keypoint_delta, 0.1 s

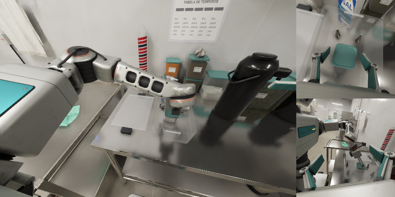R 330 169 172, -96 7 26, 23 -34 91, 144. L 140 404 411, 11 81 57, 98 0 -19, 102. Camera 485, 0 62 79, 100 0 0

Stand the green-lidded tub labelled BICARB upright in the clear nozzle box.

R500500500 L483441493500500500500500500
